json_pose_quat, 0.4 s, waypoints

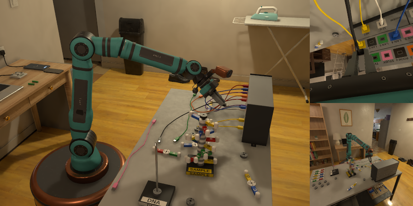R 815 166 182, 75 -14 -65, 18 98 -1, 15. Base. Camera 917 -1151 897, -29 82 -49, 95 32 -2
{"arm": {"position": [0.815, 0.166, 0.182], "rotation": [0.419, 0.079, 0.904, -0.041], "gripper": 0.015}, "base": [0.000, 0.000, 0.000]}

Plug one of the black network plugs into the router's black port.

{"arm": {"position": [0.885, 0.184, 0.123], "rotation": [0.473, -0.002, 0.881, 0.000], "gripper": 0.000}, "base": [0.000, 0.000, -0.001]}
